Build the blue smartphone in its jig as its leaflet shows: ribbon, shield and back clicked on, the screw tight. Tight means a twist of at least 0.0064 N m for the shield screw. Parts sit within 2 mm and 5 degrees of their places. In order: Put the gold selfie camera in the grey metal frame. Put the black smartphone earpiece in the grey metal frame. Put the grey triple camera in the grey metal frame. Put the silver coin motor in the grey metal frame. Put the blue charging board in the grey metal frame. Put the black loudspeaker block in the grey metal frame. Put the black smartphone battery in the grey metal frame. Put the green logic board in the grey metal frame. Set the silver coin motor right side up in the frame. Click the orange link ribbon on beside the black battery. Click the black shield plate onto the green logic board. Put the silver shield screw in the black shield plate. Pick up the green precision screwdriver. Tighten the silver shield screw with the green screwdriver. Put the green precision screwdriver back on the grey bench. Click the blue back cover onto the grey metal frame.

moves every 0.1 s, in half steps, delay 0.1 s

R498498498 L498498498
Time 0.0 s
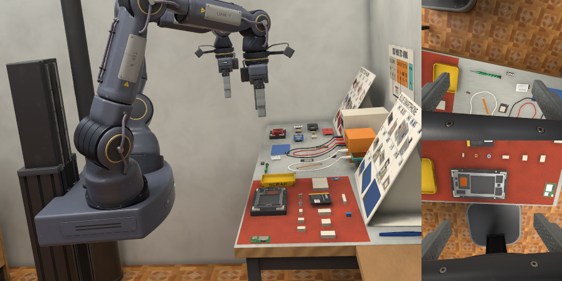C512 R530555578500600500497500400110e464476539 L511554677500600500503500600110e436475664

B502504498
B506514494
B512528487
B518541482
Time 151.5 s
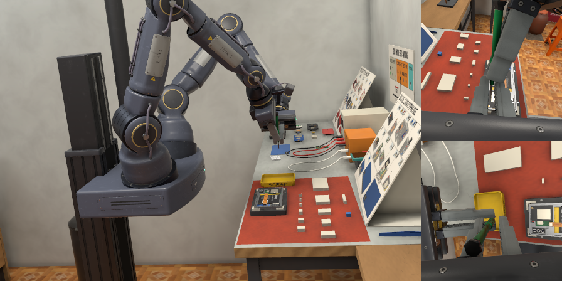C512 R544580613530588536486542410009e476476561 L544584613486543411401500515007e517498700

hold
hold
hold
L498498500500500498517
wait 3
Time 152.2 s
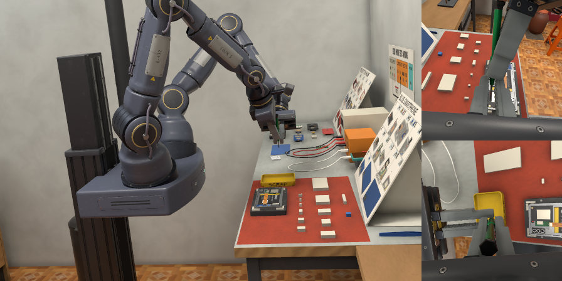C512 R544580612530588537486542410008e476476561 L544584613486543411401500515022e517498700

L498500500
hold
L500494512
L502484534
R496500500500490498500 L508478562
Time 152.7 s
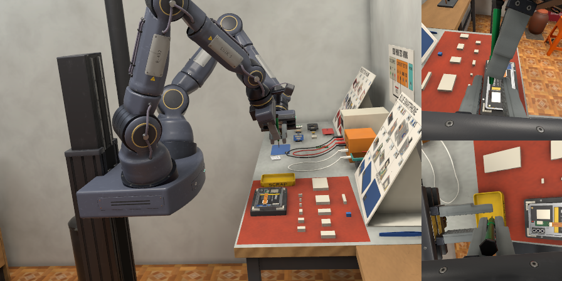C512 R544580612530588537486542410008e476476561 L544584614486542411401500515024e517498701

R496504500496470500500 L512478590
R496510498492446500500 L514482606
R494514496490426498500 L516490610
R490518494490412498500 L514494598
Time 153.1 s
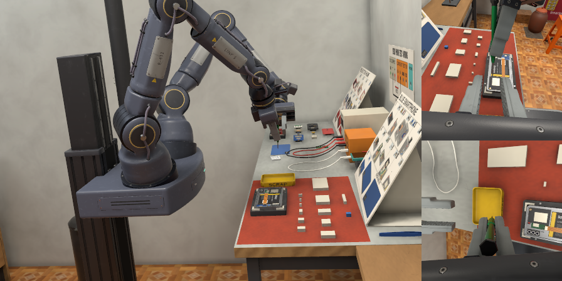C512 R543581613523589539504539408008e480478557 L547580631487543410401501515024e510494706

R490518492490404496500 L510496576
R492518492490402494500 L504498544
R494518490492400490500 L500500520
R494518490492400490500
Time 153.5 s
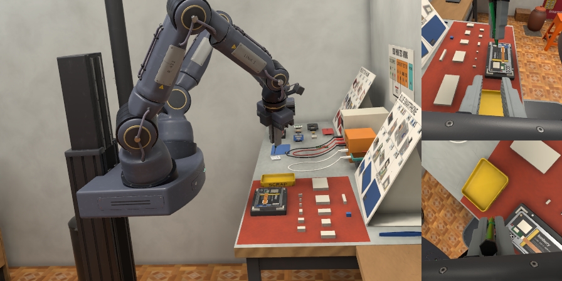C512 R542585611498592540561532428008e490485552 L549579647487543410401501515024e507494709

R494518488494402488500 L498498498
R496520488496400486500
R498520488498400486500
R498520490500402488500
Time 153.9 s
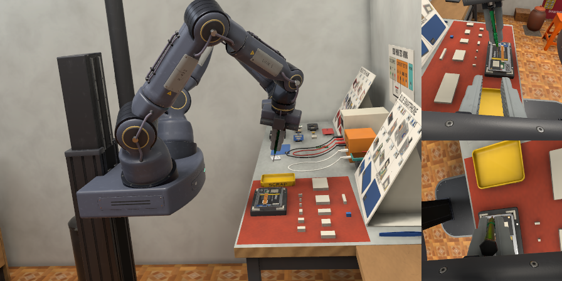C512 R541590609480594526597522495008e502494551 L549579648486543411401500515024e507494710

R498518490504402488500
R498520488506400488500
R500520490508400488500
R500522490508400490500
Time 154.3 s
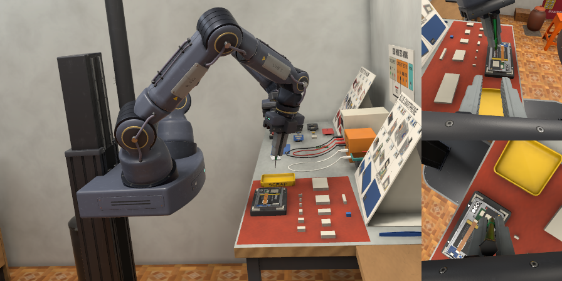C512 R541594607474596512579514560008e508501551 L549579648486542410401500515024e507494710

R502524490510402492500
R502528492512406496500
R500532496512412496500
R500530498510424498500
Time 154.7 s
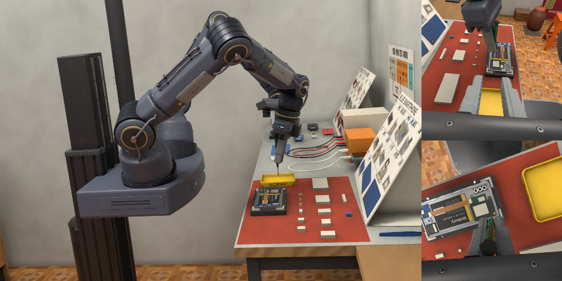C512 R542600605474597501522505598008e513508551 L549579648486542410401500515024e507494710

R498522498506446498500
R498516498504466500500
hold
hold
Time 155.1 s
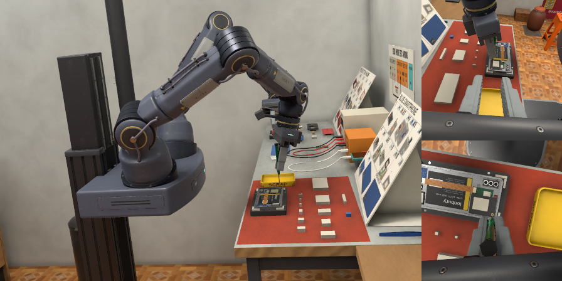C512 R542604605475597496489501599008e515510551 L549579648486542410401500515024e507494710

hold
R498508498500514500500
R498518498500532502500
R498516498500552502500
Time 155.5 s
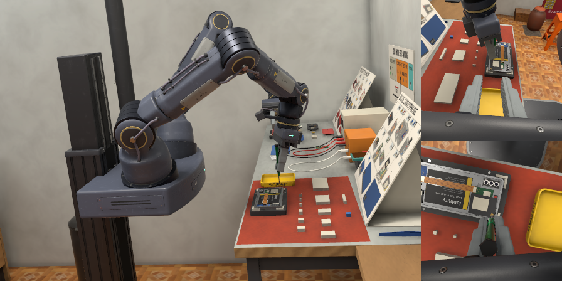C512 R542605605475597497491500600008e515511551 L549579648486542410401500515024e507494710

R498506498500562500500
R498500498500558500500
R498500498500544500500
R498500498502522500500
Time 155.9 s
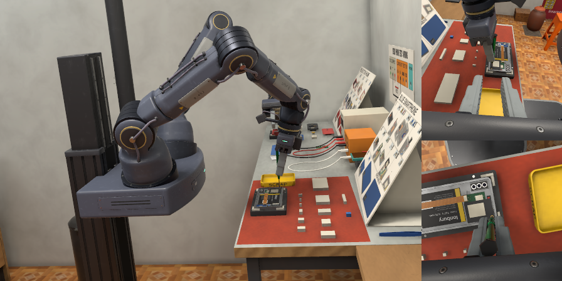C512 R542607605475597507529501596008e514510549 L549579648486542410401500515024e507494710

R498502498
R498502498500500500500
R498502500
hold
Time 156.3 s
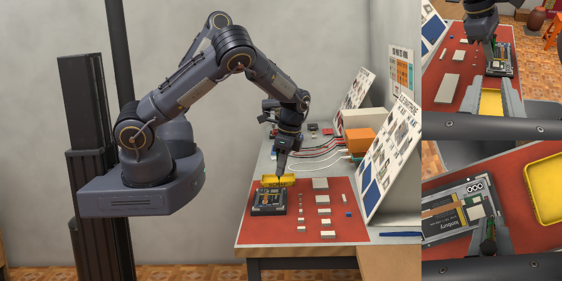C512 R542607605476596510539500592008e513509548 L549579648486542410401500515024e507494710

hold
hold
R500502498
R500500498
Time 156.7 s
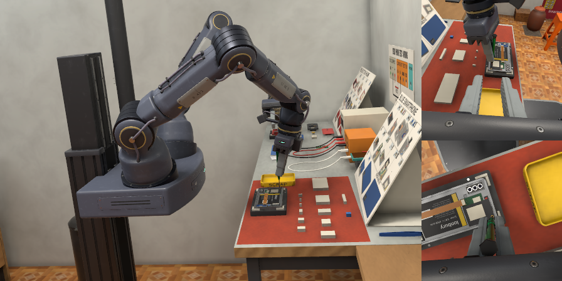C512 R542607605476596510539501592008e513509548 L549579648486542410401500515024e507494710

hold
R500500498500500498500
R496500500
R494498502
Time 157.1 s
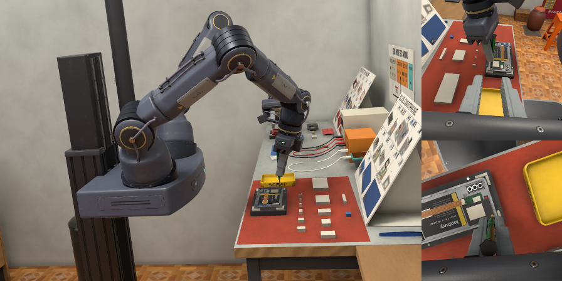C512 R542608605476597510539500592008e513509548 L549579648486542410401500515024e507494710

R496498500
R500500496
R500500498
R498498502
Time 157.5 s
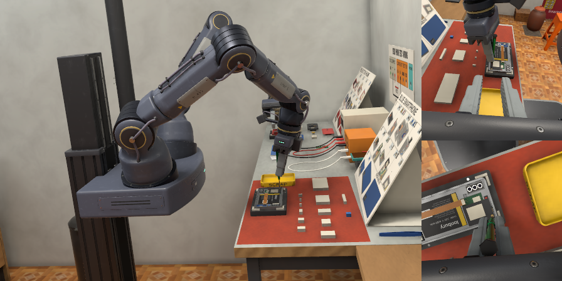C512 R542608605476597510539500592008e513509548 L549579648486542410401500515024e507494710

R496498500
R496500496
R498500498
R500500502
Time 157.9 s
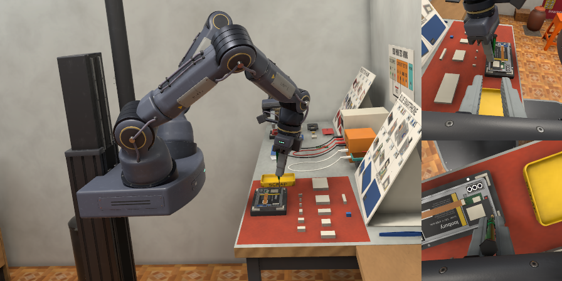C512 R542608605476597510539500592008e513509548 L549579648486542410401500515024e507494710

hold
R498500500
R498500498
hold
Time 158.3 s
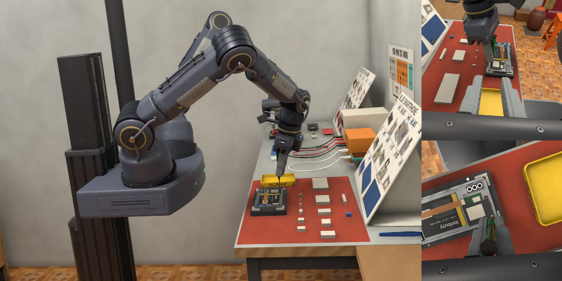C512 R542608605476597510539500592008e513509548 L549579648486542410401500515024e507494710

hold
R498500498500514500500
R496500498500532500500
R496500498500550500500
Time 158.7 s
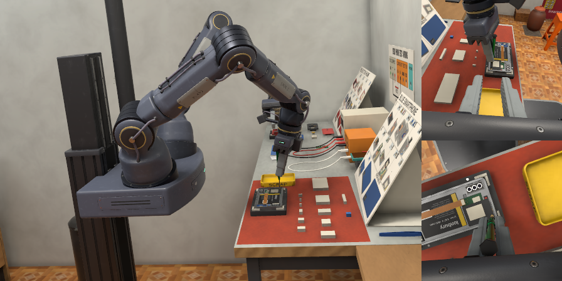C512 R542608605477597511545500590008e513508547 L549579648486542410401500515024e507494710

R496500498500564500500
R496500498500578500500
R496500500500586500500
R496500500500588500500
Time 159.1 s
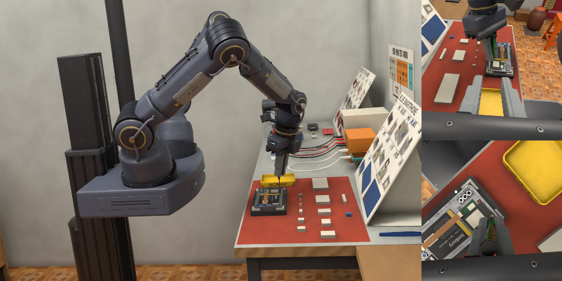C512 R542608605485597521581500558008e508502546 L549579648486542410401500515024e507494710

R496500500500590500500
R496500500500590502500
R496500500500588502500
R496500500500588502500
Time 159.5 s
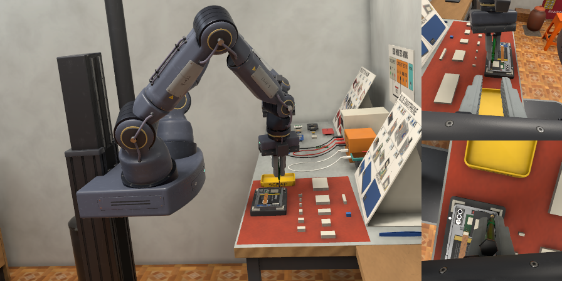C512 R542608605499597526600500505008e503496549 L549579648486542410401500515024e507494710

R496500500500590500500
R496500502500590500500
R496500502500590500500
R496500502500590502500
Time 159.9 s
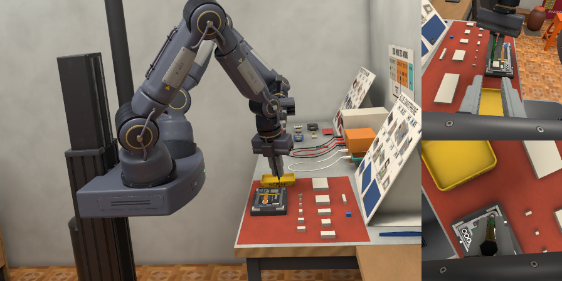C512 R541608605515597522583500444008e497488562 L549579648486542410401500515024e507494710

R496500502500590502500
R498502502500588502500e466492614
R498500502500588500500
R498500502500592500500
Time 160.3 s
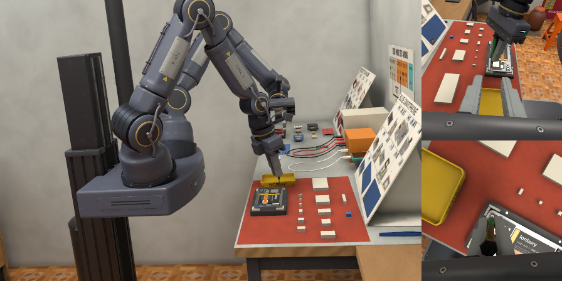C512 R541608605524597508533500406008e490483584 L549579648486542410401500515024e507494710

R498502500500592500500
R498502500502590500500
R498502500502588500500
R498502500500588500500
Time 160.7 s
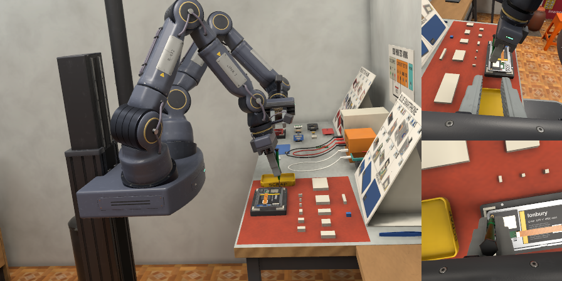C512 R541608605524597492469500405008e482486606 L549579648486542410401500515024e507494710

R498502500500590500500
R498502500500590500500
R498502500500590500500
R500502500500588500500
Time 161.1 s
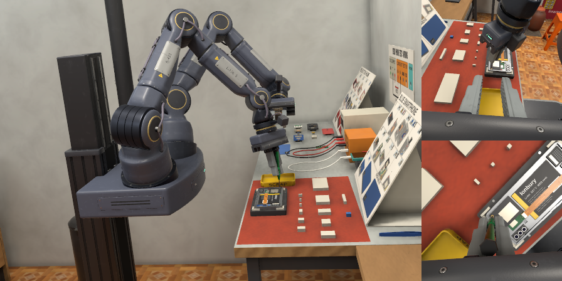C512 R541608605515597479418500443008e478495622 L549579648486542410401500515024e507494710

R500502500500588500500
R500500500500582500500
R498500498500572500500
R498502498502558500500
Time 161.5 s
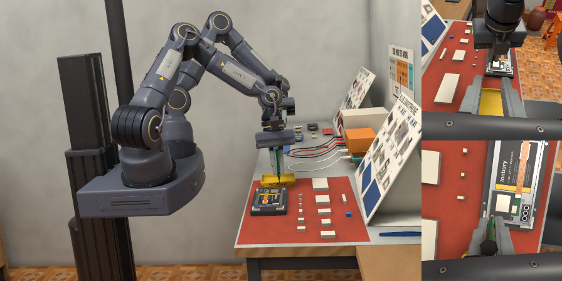C512 R542608606498596474400500509008e481506631 L549579648486542410401500515024e507494710

R498500498502538500500
R498500500500502500500
R498500500500470500500
R496498500500470498500
